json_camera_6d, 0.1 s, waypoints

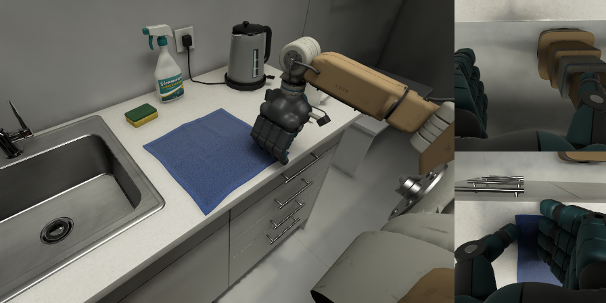R 154 -15 739, -4 76 65, -76 40 -51, 30, tips 0 -31 180, 43 25 183, 14 25 183, -14 25 183, -43 25 183. L -430 351 204, 0 73 68, 77 -43 46, 156, tips 0 97 180, 43 -93 183, 14 -93 183, -14 -93 183, -43 -93 183. Camera 1433, 0 -73 -68
{"right": {"position": [0.154, -0.015, 0.739], "rotation": [0.649, 0.516, -0.560, -0.760, 0.399, -0.513], "gripper": 0.030, "thumb": [0.000, -0.031, 0.180], "index": [0.043, 0.025, 0.183], "middle": [0.014, 0.025, 0.183], "ring": [-0.014, 0.025, 0.183], "little": [-0.043, 0.025, 0.183]}, "left": {"position": [-0.430, 0.351, 0.204], "rotation": [-0.632, -0.528, 0.567, 0.775, -0.431, 0.462], "gripper": 0.156, "thumb": [0.000, 0.097, 0.180], "index": [0.043, -0.093, 0.183], "middle": [0.014, -0.093, 0.183], "ring": [-0.014, -0.093, 0.183], "little": [-0.043, -0.093, 0.183]}}

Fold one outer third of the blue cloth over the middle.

{"right": {"position": [0.147, -0.008, 0.737], "rotation": [0.654, 0.512, -0.557, -0.754, 0.380, -0.535], "gripper": 0.020, "thumb": [0.000, -0.027, 0.180], "index": [0.043, 0.019, 0.183], "middle": [0.014, 0.019, 0.183], "ring": [-0.014, 0.019, 0.183], "little": [-0.043, 0.019, 0.183]}, "left": {"position": [-0.430, 0.351, 0.204], "rotation": [-0.632, -0.529, 0.566, 0.775, -0.431, 0.462], "gripper": 0.156, "thumb": [0.000, 0.097, 0.180], "index": [0.043, -0.093, 0.183], "middle": [0.014, -0.093, 0.183], "ring": [-0.014, -0.093, 0.183], "little": [-0.043, -0.093, 0.183]}}
